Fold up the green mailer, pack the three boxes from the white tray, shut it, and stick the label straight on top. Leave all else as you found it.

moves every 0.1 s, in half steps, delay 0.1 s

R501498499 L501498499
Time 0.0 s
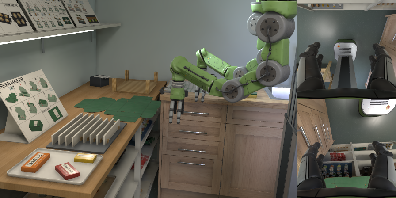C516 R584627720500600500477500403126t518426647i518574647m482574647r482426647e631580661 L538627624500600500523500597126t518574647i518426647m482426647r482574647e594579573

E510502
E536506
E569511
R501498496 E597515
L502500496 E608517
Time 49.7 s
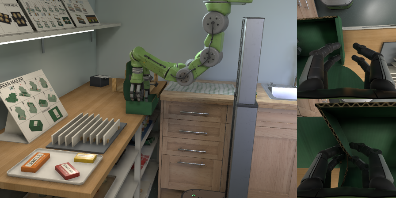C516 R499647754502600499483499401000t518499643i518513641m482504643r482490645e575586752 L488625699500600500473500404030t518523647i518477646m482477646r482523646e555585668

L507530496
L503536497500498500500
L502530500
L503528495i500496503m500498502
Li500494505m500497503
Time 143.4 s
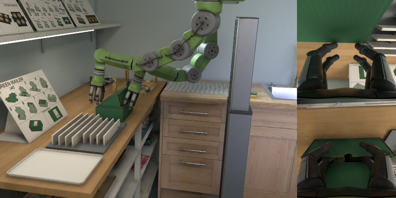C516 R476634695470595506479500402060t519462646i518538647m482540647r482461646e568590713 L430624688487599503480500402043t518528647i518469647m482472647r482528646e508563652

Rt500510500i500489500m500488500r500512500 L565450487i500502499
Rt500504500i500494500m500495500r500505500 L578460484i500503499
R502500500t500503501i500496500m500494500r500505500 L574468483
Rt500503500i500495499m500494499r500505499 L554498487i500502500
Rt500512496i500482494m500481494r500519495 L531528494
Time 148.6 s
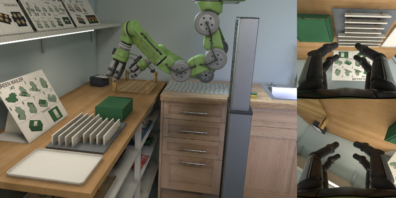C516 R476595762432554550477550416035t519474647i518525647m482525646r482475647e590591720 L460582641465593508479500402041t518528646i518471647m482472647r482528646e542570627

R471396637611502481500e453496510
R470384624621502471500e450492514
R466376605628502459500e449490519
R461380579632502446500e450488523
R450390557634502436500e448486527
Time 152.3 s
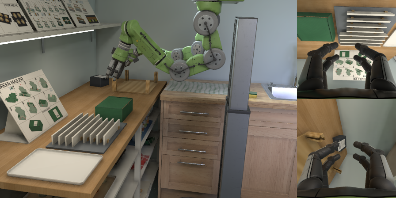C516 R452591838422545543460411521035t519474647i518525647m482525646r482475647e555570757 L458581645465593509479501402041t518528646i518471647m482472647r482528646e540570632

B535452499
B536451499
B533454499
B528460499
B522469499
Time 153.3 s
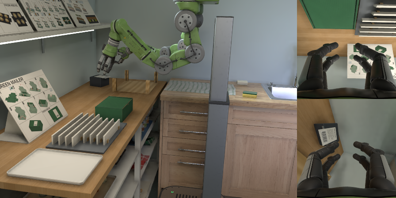C516 R437593875422545543460411522035t519474647i518525647m482525646r482475647e540570793 L442581682465593508479500402041t518528646i518471647m482472647r482528646e524570668

hold
hold
hold
hold
hold
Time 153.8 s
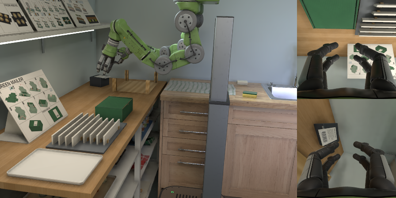C516 R436594876422546543460411522035t519474647i518525647m482525646r482475647e539570793 L441582683466594508478500402041t518528646i518471647m482472647r482528646e524570668

hold
hold
R500504498 L502506500
R500518500e498516502 L500518502e496518501
R502532500e498532500 L500530500e496532501
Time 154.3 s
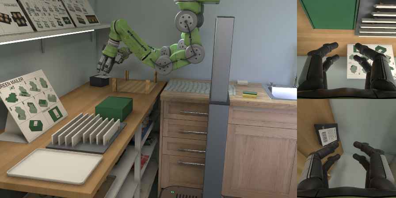C516 R437594875422546543460411522035t519474647i518525647m482525646r482475647e539570793 L442582682465593508478500402041t518528646i518471647m482472647r482528646e524570668

R502544500e500542500 L502544498e498544500
R502548498e498544500 L504550497e502548500
R504548497e498546500 L504552497e500550500
R504546497e498548500 L502546498e498548500
R502544498e498548500 L502544498e498546500
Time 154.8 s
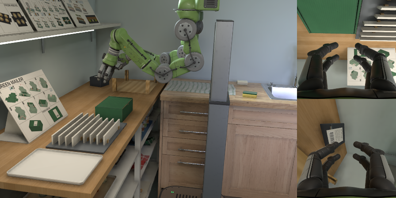C516 R437607875422546543460411522035t519474647i518525647m482525646r482475647e540583793 L442596683465594508478500402041t518528646i518471647m482472647r482528646e524584668

R502544498e498546500 L502544498e498546500
R502542500e498544500 L502544498e498546500
R502542500e498544502 L502544498e498544500
R502542498e498544500 L502544498e498544500
R502542498e498544500 L502542498e498544500
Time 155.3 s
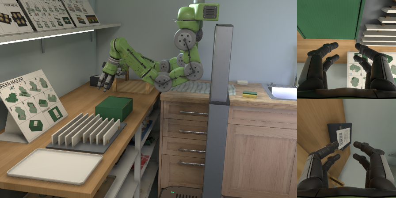C516 R437618876422546543460411522035t519474647i518525647m482525646r482475647e539592793 L442607682465594508478500402041t518528646i518471647m482472647r482528646e524593668

R502538498e498542500 L502538498e496542501
R502528498e498540500 L502528498e494534501
R502512498e498526500 L502514500
Re498510500
hold
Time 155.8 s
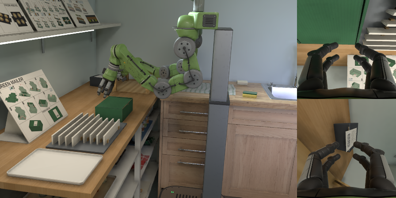C516 R436626875422546543460411522035t519474647i518525647m482525646r482475647e539603793 L442614683465593508478500402041t518528646i518471647m482472647r482528646e524602668

L504500497
hold
hold
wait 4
R500498500t500501500r500501500
R487506505t500506500i500495500m500495500r500505500 L502500498
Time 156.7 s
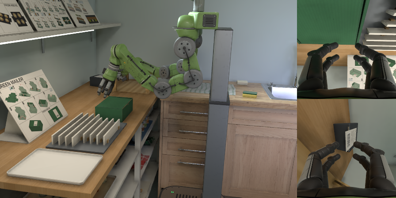C516 R436626875422546543460411522035t519474647i518525647m482525646r482475647e539603793 L442614683465593508478500402041t518528646i518471647m482472647r482528646e524602668

R472514512
R463516516t500506500i500495500r500505500
R461514516t500506500i500495500m500495500r500505500
R461514516t500506500i500495500m500495500r500505500
R464512516t500506500i500495500m500495500r500505500
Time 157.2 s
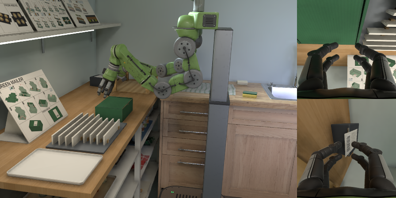C516 R428630880422546543460411522020t519483647i518519647m482519647r482481647e532598799 L442614683465593508478500402041t518528646i518471647m482472647r482528646e524603668

R480504510t500506500i500495500m500495500r500505500
R495498503t500506500i500495500m500495500r500505500
R502498498t500506500i500495500m500495500r500505500
Rt500506500i500495500m500495500r500506500
Rt500505500i500495500m500495500r500506500
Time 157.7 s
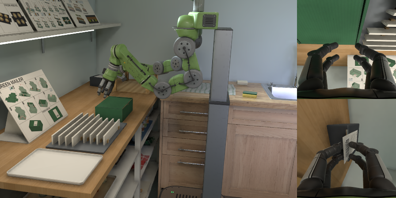C516 R424631882422546543460411522003t519492647i518512647m482512647r482488647e529597801 L442614682465593508478500402041t518528646i518471647m482472647r482528646e524603668

Ri500495500m500495500r500506500
Rt500501500i500499500m500495500r500505500
Rt500504498i500496498m500496498r500504498
Rt500509496i500490495m500491495r500509495
Rt500513494i500483492m500485492r500515492
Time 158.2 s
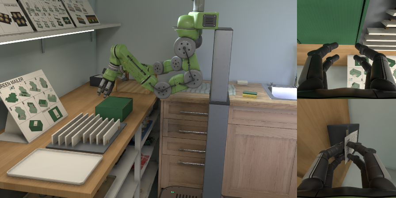C516 R424631882422545543460411522000t519495647i518509647m482509647r482494647e529597801 L442614682465593508478500402041t518528646i518471647m482472647r482528646e524603668

Rt500512494i500483492m500484492r500515492
hold
R504498497r500513493
R504490497e498488502 L502490498e498492500
R504476497e498476502 L502476498e498478500
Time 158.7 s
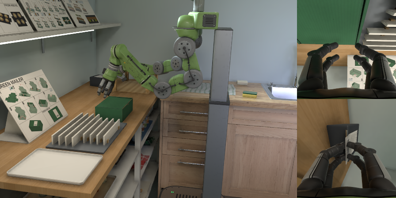C516 R424631882422545543460411522000t519497647i518508646m482508646r482496646e529597801 L442614682465593508478500402041t518528646i518471647m482472647r482528646e524603668

R504460497e498460502 L504462497e498462500
R505446497e498452500 L505450497e498452500
R504436497e498446502 L504440497e496444501
R502438498e496446503 L502442498e494444501
R500444498e496448503 L500448498e496450501
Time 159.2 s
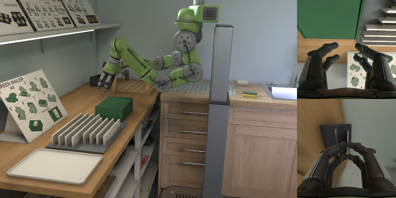C516 R424621882422546543460411522000t519497646i518508646m482507646r482496645e529587801 L442604683465593508478500402041t518528646i518471647m482472647r482528646e524592668

R500452498e498452502 L500452498e496454501
R502452498e498454502 L502454498e498454500
R502452498e498454502 L504454497e498456500
R504454497e498454502 L504456497e498458500
R504464497r500511495e496456503 L502466498e500464500
